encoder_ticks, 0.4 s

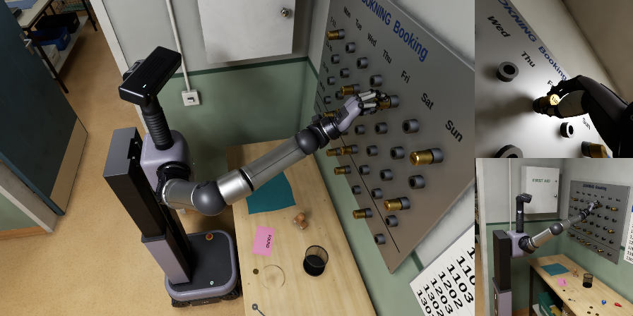R joints 145 42 47 80 -16 37 -44, 664 -218 1518, 100 1 -4, 4 -2 100, 20, tips 14 24 107, 20 57 105, 4 57 105, -8 34 56. Torso joints 832. Base. Camera 278 -757 1994, 2 66 -75, 99 -12 -7
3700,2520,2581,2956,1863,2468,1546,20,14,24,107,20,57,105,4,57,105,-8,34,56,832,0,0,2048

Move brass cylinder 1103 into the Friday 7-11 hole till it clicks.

3775,2581,2551,3073,1892,2497,1497,27,14,20,107,20,62,105,4,61,104,-8,33,56,832,0,0,2048
